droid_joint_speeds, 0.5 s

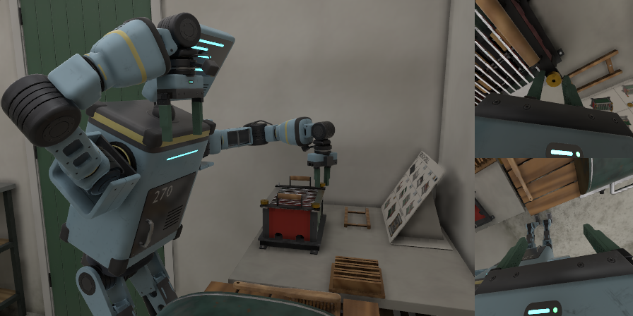R joints 160 54 -90 110 -47 115 -114, 325 -266 442, 0 0 -100, 0 -100 0, 110. L joints 111 74 -84 93 90 -96 161, 467 496 163, 0 0 -100, 61 79 0, 34. Torso joints 449. Base. Camera 772 -968 532, -41 90 -18, 91 41 -2

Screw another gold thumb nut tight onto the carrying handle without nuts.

[-0.01, 0.00, 0.00, 0.00, 0.00, 0.00, 0.00, 0.00, 0.03, 0.00, -0.04, 0.00, 0.01, 0.01, -1.14, 1.00, 0.002, 0.000, 0.000, 0.000]
